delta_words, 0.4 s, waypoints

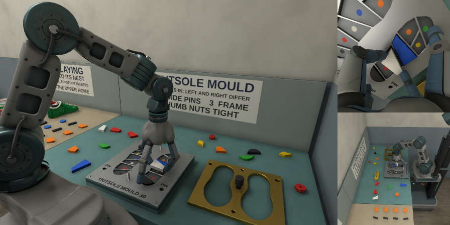R -33 394 585, -1 100 0, 86 1 -51, 48, tips 0 -33 157, 98 0 156, 0 33 157, -97 0 156. Base. Camera 450, 0 34 94, 100 0 0

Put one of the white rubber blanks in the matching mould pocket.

R down 7 tipaway 0 close 15t500506498i500500500m500489497r500500500 B500500500
